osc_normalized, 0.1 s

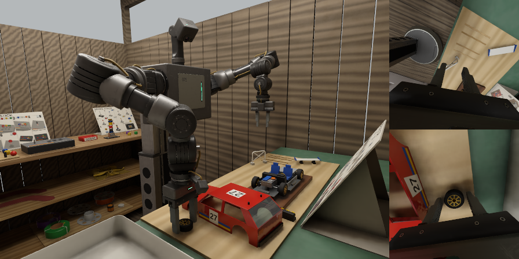R 424 -459 865, 0 0 -100, -11 -99 0, 58. L 397 249 1046, 0 0 -100, 100 10 0, 38. Base. Camera 787 -906 1215, -58 80 -16, 82 58 -3

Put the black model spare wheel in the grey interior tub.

[0.001, 0.002, 0.003, 0.000, 0.000, 0.000, 0.68, 0.000, 0.000, 0.000, 0.000, 0.000, 0.000, 0.31, 0.000, 0.000, 0.000]
